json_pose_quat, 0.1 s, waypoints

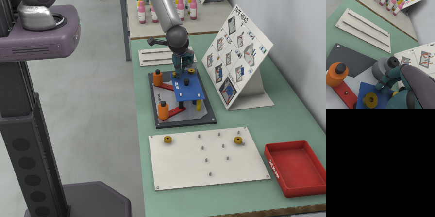R 510 141 92, 0 0 -100, 32 95 0, 38, tips 16 21 125, 23 74 126, 6 73 126, -10 41 66, -21 39 59. Base. Camera 330 -1174 845, 7 82 -57, 99 -11 -3
{"arm": {"position": [0.510, 0.141, 0.092], "rotation": [0.002, 0.165, 0.986, -0.001], "gripper": 0.038, "thumb": [0.016, 0.021, 0.125], "index": [0.023, 0.074, 0.126], "middle": [0.006, 0.073, 0.126], "ring": [-0.010, 0.041, 0.066], "little": [-0.021, 0.039, 0.059]}, "base": [0.000, 0.000, 0.000]}

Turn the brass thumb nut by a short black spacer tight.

{"arm": {"position": [0.515, 0.152, 0.092], "rotation": [0.009, 0.164, 0.986, -0.005], "gripper": 0.037, "thumb": [0.015, 0.021, 0.125], "ring": [-0.010, 0.041, 0.065]}}
